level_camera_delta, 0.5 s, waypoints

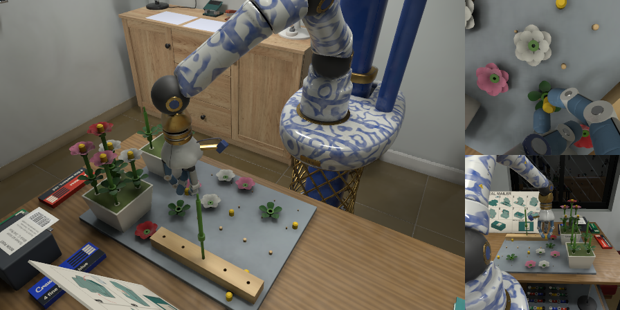R -110 545 608, 4 100 8, -45 9 -89, 26, tips 0 34 130, 13 7 150, -12 6 149. Base. Camera 1426, 0 60 80, 100 1 0

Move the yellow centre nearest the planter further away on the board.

R495545450499490500485t500499501i496499498m504499499 B500500500
